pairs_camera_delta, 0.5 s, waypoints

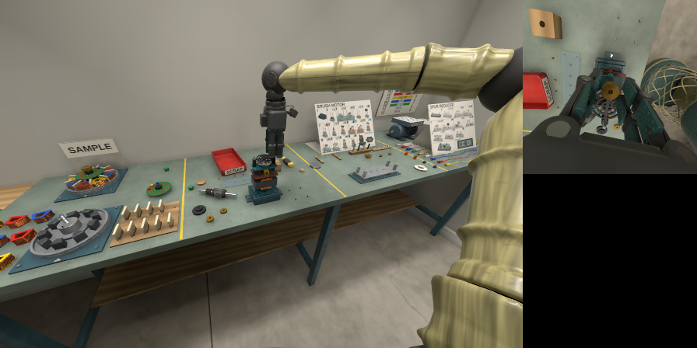R 46 -86 635, 1 84 55, 18 54 -83, 34. Base. Head -15 33. Camera 477, 0 -84 -54

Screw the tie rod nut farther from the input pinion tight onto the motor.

position x=+0 y=+0 z=+0 rotation rx=-0.4 ry=-50.5 rz=-32.7 | base forward=+0 left=+0 turn_left=+0.0 | head pan=-0.1 tilt=+0.0
